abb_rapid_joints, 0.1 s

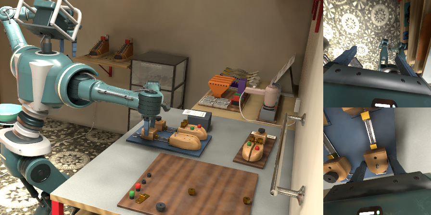R joints 88 73 -94 122 -93 85 113, 371 -306 54, 0 1 -100, -90 -43 0, 64. L joints 0 126 31 118 -44 95 -139, 301 288 316, 0 0 -100, 0 -100 0, 110. Torso joints 317. Base. Camera -756 -1481 728, 68 66 -32, 72 -69 7
T_ROB_R: MoveAbsJ [88.0,73.1,-93.7,121.5,-92.8,85.1,112.9], vmax, fine, tool0;
T_ROB_R: g_MoveTo 63.7;
T_ROB_L: MoveAbsJ [0.2,126.3,31.0,118.4,-43.8,94.9,-139.2], vmax, fine, tool0;
T_ROB_L: g_MoveTo 110.0;
Set_torso [317.1];
Set_base [0.0,0.0,0.0];

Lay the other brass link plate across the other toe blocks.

T_ROB_R: MoveAbsJ [88.3,73.2,-93.4,121.6,-92.4,85.6,112.9], vmax, fine, tool0;
T_ROB_R: g_MoveTo 71.7;
